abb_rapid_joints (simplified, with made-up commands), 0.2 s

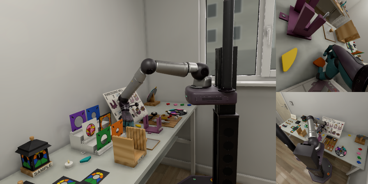R joints -21 81 -40 72 -101 -82 9, 554 84 7, 14 10 -99, -58 82 0, 28, tips 16 18 106, 16 77 107, 7 44 74, -10 40 66, -21 39 60. Torso joints 775. Base. Camera 258 1208 485, 18 -97 -18, -98 -17 -6
MoveAbsJ [-21.2,80.7,-40.4,71.6,-101.1,-81.9,8.6], v10, fine, tool0;
g_MoveTo 27.6;
Set_thumb [15.9,17.6,106.3];
Set_index [16.2,76.5,107.3];
Set_middle [6.6,43.9,74.1];
Set_ring [-10.1,40.0,66.2];
Set_little [-21.2,38.6,59.8];
Set_torso [774.7];
Set_base [0.0,0.0,0.0];

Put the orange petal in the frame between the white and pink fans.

MoveAbsJ [-21.0,81.4,-40.2,71.0,-100.9,-81.6,8.5], v30, fine, tool0;
Set_thumb [15.8,17.2,106.1];
Set_index [15.6,76.4,107.2];
Set_middle [6.6,43.9,73.9];
Set_ring [-10.2,40.7,65.3];
Set_little [-21.2,39.1,59.4];
Set_base [0.0,-0.2,0.0];
